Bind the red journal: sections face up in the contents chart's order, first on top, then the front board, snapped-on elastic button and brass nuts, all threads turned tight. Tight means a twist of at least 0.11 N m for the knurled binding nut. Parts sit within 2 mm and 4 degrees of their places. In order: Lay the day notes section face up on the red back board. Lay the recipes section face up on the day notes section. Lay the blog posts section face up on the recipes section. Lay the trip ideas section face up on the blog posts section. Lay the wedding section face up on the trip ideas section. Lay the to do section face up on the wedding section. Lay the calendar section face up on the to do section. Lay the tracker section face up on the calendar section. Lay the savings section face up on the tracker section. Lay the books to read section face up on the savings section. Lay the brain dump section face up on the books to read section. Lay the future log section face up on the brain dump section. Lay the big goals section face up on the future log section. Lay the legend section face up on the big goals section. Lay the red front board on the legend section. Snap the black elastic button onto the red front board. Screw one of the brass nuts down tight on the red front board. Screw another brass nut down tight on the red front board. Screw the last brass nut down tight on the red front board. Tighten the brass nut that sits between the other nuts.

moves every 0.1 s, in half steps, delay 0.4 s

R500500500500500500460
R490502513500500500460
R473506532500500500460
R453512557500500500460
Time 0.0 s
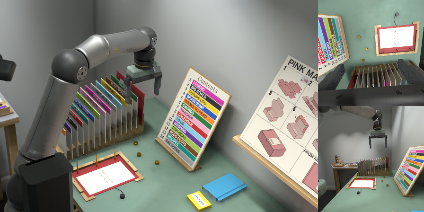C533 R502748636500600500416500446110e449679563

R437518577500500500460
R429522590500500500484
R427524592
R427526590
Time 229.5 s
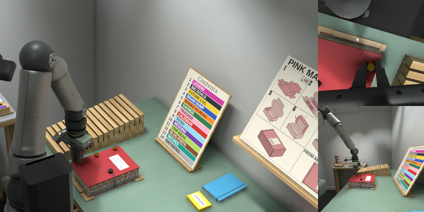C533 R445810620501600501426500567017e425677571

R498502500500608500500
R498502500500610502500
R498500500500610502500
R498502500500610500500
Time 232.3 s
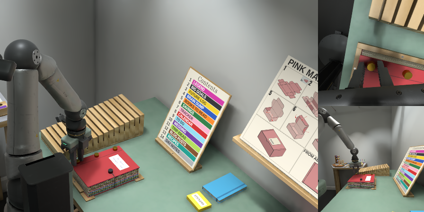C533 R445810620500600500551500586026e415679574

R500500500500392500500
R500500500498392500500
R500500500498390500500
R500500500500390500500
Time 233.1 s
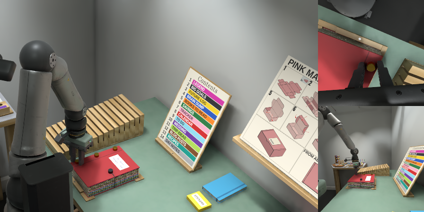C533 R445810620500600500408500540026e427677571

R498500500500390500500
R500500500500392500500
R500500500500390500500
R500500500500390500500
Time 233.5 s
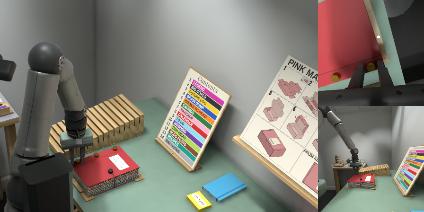C533 R445810620500600500409500458026e433677569

R502500500500392500500
R500500500500392500500
R500500500500390500500
R500500500500390500500
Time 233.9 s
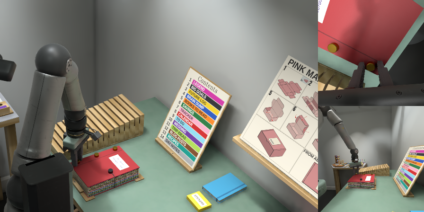C533 R444810620500600500472500404026e438678568

R500500500500390500500
R500500500500390500500
R500500500500398500500
R500500500500438500500
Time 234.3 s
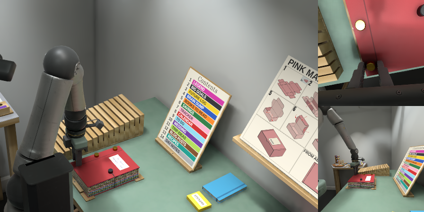C533 R445810620500600500562500421026e446679566

R500500500500480500500
hold
hold
R500500500500504500484
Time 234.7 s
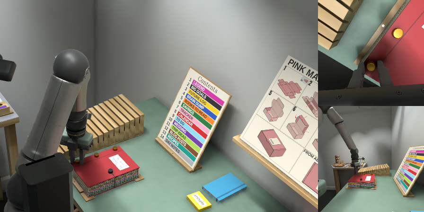C533 R445810620500600500598500481026e451680565

R500500500500516500500
R500500500500552500500
R500500500500590500500
R500500500500608500493
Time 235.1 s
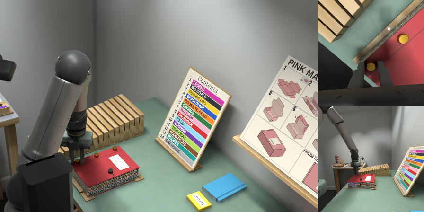C533 R445810620500600500600500490026e452680564

R500502500500610500500
R500500500500608500500
R500500500500608500500
R500500500500610500500
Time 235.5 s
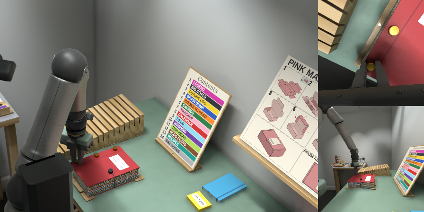C533 R445810620500600500588500453017e448679565

R500500500500610500500
R500500500500610500500
R500500498500610500500
R500500498500608500500
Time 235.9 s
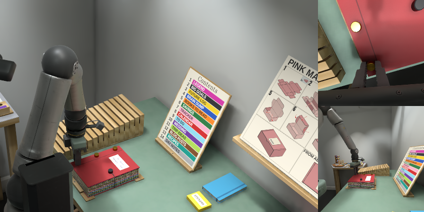C533 R445810620500600500524500403017e441678567

R500500498500608500500
R500500498500610500500
R500500498500610500500
R500500498500610500500
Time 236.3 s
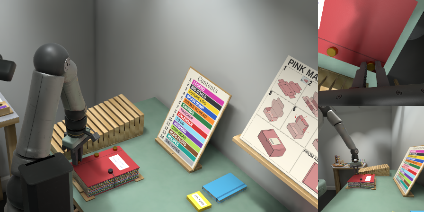C533 R445810620500600500443500418017e436677569

R500500498500610500500
R498500498498610500500
R498500498498608500500
R498500498500610500500e483502505
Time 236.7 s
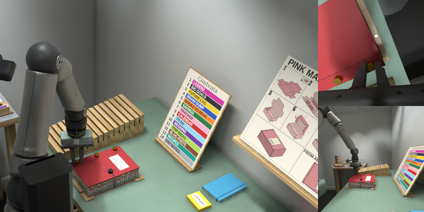C533 R445810620500600500401500488017e430677570

R498500498500610500500
R498500498500608502500
R498500500500608502500
R498500500500610500500
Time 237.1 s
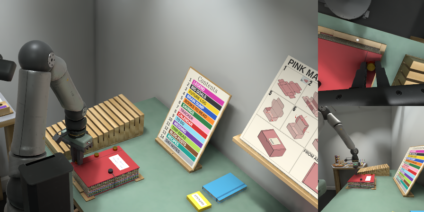C533 R445810620500600500426500567017e425678572

R498500500500610500500
R498500500500610500500
R498500500500610500500
R498500500500610500500
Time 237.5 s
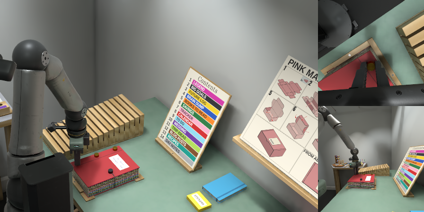C533 R445810620500600500511500599017e418678574

R498500500500608500500
R500500500500610500500
R500500500500612500500
R500502500500612500500
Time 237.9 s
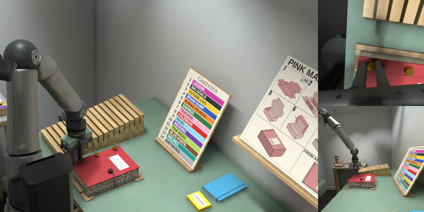C533 R445810620500600500576500566017e413679575

R500502500500602500500
R500502500500562500500
R500502500500522500500
hold
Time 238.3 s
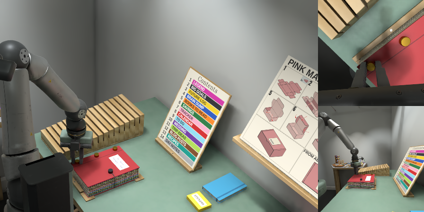C533 R445810620500600500599500487017e405682578

hold
R498502498498500500513
Re504498499
R500500500500500500500
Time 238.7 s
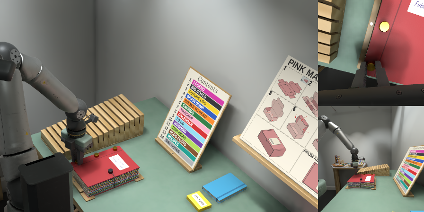C533 R445810620500600500581500442017e399684580

hold
R500500500
hold
hold
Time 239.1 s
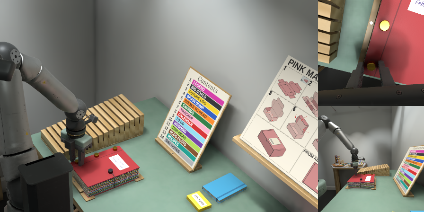C533 R444811620500600500581500442030e400684580

hold
R504484503500474500500
R507470505500446500500
R517470511500426500500
R524478516500410500500
R529486521500404500500
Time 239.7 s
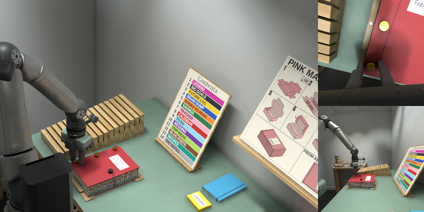C533 R445810620500600500581500442030e400684580

R531492521500404500500
R531498521500404500500
R531500521500404500500
R531502521500404500500
